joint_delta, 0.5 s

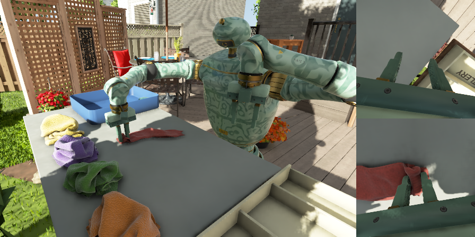R joints 113 12 -100 53 -113 106 -84, 673 -119 818, -4 -1 -100, 100 0 -4, 21. L joints 135 65 -90 120 160 -131 127, 444 288 972, 0 0 -100, -35 94 0, 50. Torso joints 153. Base. Camera 975 620 1232, -58 -72 -39, -78 62 1

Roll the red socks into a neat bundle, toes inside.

R497475494444504504468521 B500500500
